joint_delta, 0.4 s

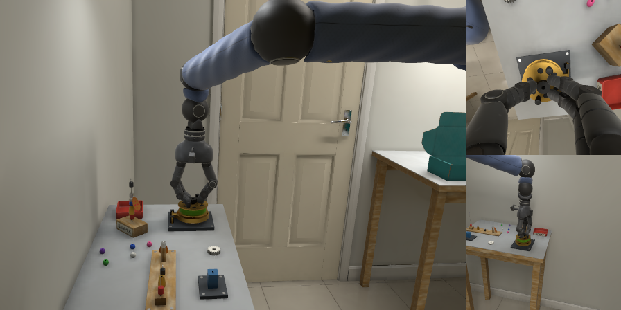R joints 90 5 104 86 76 0 -155, 665 -731 84, 0 1 -100, 90 -44 0, 17, tips 0 -23 177, 15 16 176, -15 19 177. Torso joints 812. Base. Camera 1007 336 505, -39 -89 -25, -92 39 5

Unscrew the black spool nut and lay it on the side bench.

R516506533504463515757513t500495500i500509501m500506501 T511
